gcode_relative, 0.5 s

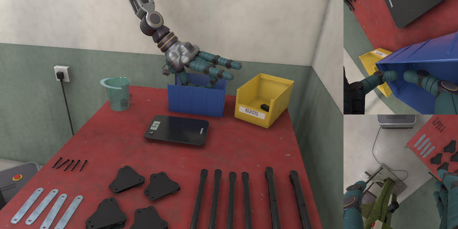R 751 60 417, 0 0 -100, 0 100 0, 202, tips 0 -119 232, 37 116 235, 0 116 235, -37 116 235. L 418 937 98, 53 46 -72, -75 -14 -64, 14, tips 0 22 208, 37 -162 209, 0 -20 210, -37 -161 210. Camera 1216 255 564, -74 46 -49, 53 85 1

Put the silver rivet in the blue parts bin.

T2 G91 G1 X0.0 Y-0.1 Z73.2 A-3.3 B3.6 C0.9 S13.0
